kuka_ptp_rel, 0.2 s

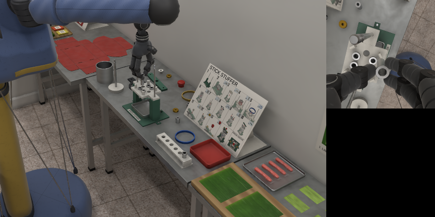R joints 104 49 -115 133 -74 -3 -30, 544 -252 260, -1 -2 -100, -93 -36 2, 12, tips 0 -19 176, 15 16 179, -15 16 177. Torso joints 813. Base. Camera -200 -2009 1330, 36 75 -56, 90 -43 1

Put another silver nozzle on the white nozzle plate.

PTP_REL {A1 0.53, A2 -2.48, A3 -2.72, A4 -4.03, A5 2.81, A6 0.20, A7 -2.57}
GRIP(0.0)
SET_torso({t1 1.0})
